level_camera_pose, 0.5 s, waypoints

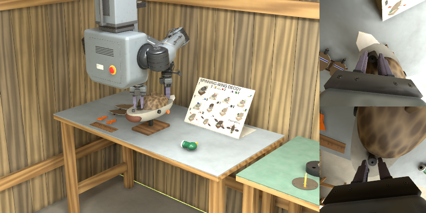R -136 963 2718, 0 100 -1, 99 0 -12, 31. L 35 961 2908, 0 100 0, 20 0 -98, 31. Base. Camera 1941, 0 34 94, 100 1 0
R466741930500600499599500488031 L509740977500600500520500402031 B500500500

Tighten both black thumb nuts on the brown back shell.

R466741929500600499599500486000
